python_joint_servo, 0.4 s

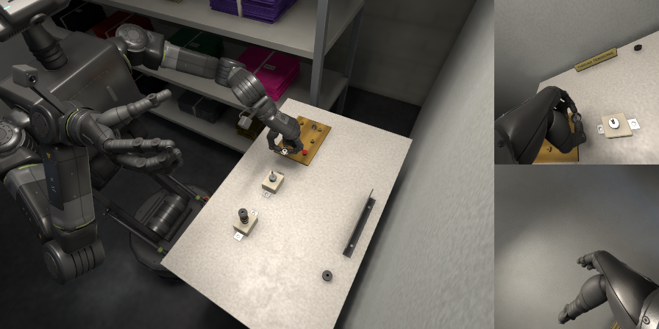R joints 70 22 -27 124 9 -86 126, 523 -115 1365, 73 68 11, 68 -74 4, 96, tips 15 -12 123, 21 106 124, 4 106 125, -13 107 122, -28 104 102. L joints 56 32 -42 100 33 -92 55, 569 186 961, 3 -12 -99, -97 -23 0, 9, tips 18 -30 107, 18 -62 108, 6 -44 65, -10 -42 58, -22 -41 52. Torso joints 294. Base. Camera 798 -297 1652, -36 46 -81, 86 49 -11
right.servo_j([1.222, 0.384, -0.473, 2.170, 0.155, -1.500, 2.204])
right.gripper.move(0.096)
right.move_thumb(0.015, -0.012, 0.123)
right.move_index(0.021, 0.106, 0.124)
right.move_middle(0.004, 0.106, 0.125)
right.move_ring(-0.013, 0.107, 0.122)
right.move_little(-0.028, 0.104, 0.102)
left.servo_j([0.978, 0.563, -0.726, 1.746, 0.571, -1.607, 0.958])
left.gripper.move(0.009)
left.move_thumb(0.018, -0.030, 0.107)
left.move_index(0.018, -0.062, 0.108)
left.move_middle(0.006, -0.044, 0.065)
left.move_ring(-0.010, -0.042, 0.058)
left.move_little(-0.022, -0.041, 0.052)
torso.move(0.294)
base.move(0.000, 0.000, 0.000)

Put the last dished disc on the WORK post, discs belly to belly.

right.servo_j([1.225, 0.383, -0.473, 2.169, 0.156, -1.501, 2.203])
left.servo_j([0.981, 0.448, -0.807, 1.762, 0.500, -1.641, 1.032])
left.gripper.move(0.000)
left.move_thumb(0.018, -0.032, 0.105)
left.move_index(0.019, -0.057, 0.105)
left.move_middle(0.006, -0.045, 0.064)
left.move_ring(-0.011, -0.043, 0.057)
left.move_little(-0.021, -0.041, 0.053)
